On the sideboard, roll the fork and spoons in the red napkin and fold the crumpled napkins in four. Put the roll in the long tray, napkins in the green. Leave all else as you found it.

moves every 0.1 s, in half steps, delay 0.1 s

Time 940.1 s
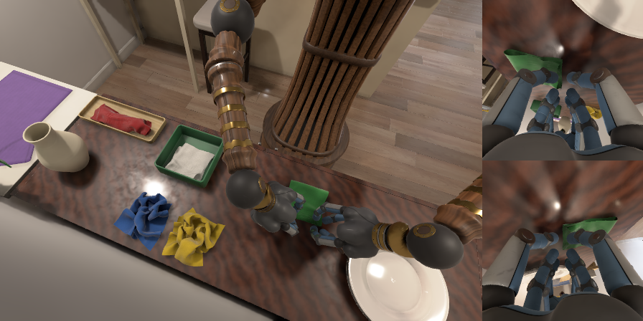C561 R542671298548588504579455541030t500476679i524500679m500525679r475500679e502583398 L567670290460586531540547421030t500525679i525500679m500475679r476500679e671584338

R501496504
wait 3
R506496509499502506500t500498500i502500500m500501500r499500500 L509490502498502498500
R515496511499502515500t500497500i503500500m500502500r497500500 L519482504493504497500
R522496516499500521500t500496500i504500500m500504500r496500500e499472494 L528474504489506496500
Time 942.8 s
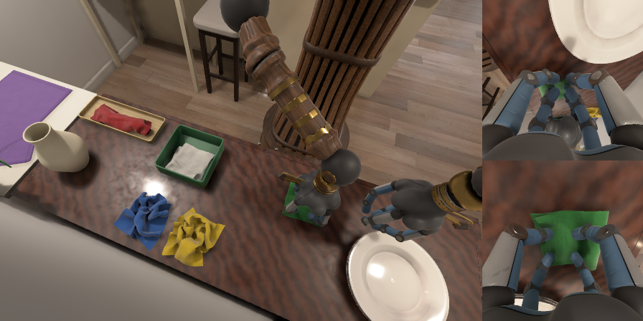C561 R560680308500600500592500539054t500464679i537500679m500537679r463500679e508569390 L599656293469595502536514408024t500522679i522500679m500478679r478500679e711564341

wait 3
Rt500499500i500499500
R501502506
R502502510
R503502516
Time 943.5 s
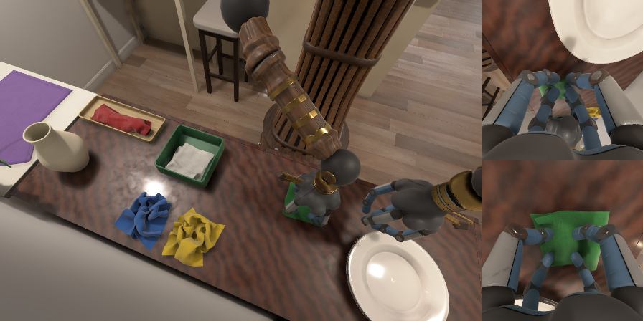C561 R561680308500600500592500539054t500463679i537500679m500537679r463500679e508570390 L599656293469595502536514408024t500522679i522500679m500478679r478500679e711564341

R507502521
R508502529m501500500
R511502532i500501500e495496503
R512502536
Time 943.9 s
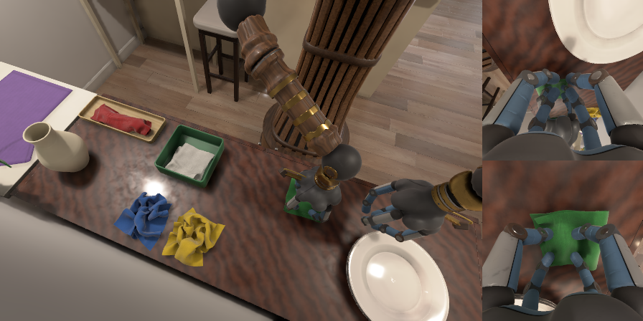C561 R562680312500600500592500539054t500463679i537499679m500536679r463499679e506569392 L599656293469595502536514408024t500522679i522500679m500478679r478500679e711564341

R514502536t500500501r500501501
R514500536
R513502538
R513502538
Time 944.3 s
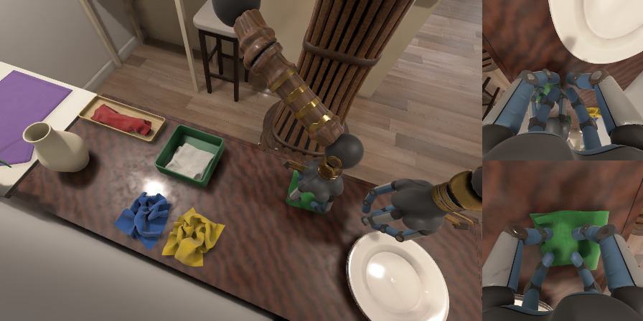C561 R565680319500600499592500539054t500463679i536500679m500536679r463500679e503567393 L599656293469595502536514408024t500522679i522500679m500478679r478500679e711564341

R515502538e498498500
R512502536m500501500r500501500
R512502536t500500499
R512502536
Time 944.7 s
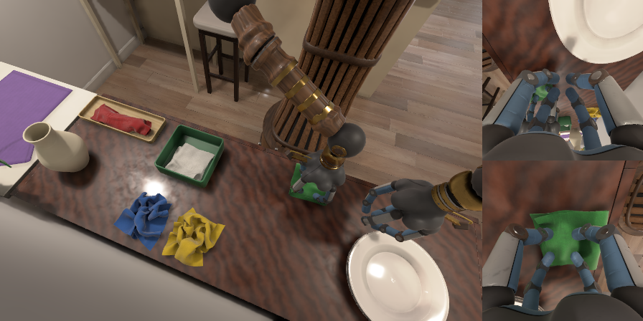C561 R567680325500600499592501539054t500463679i536500679m500536679r463500679e501566394 L599656293469595502536514408024t500522679i522500679m500478679r478500679e711565341

R512502536
R512502534
R511502530
R510502525e502502500
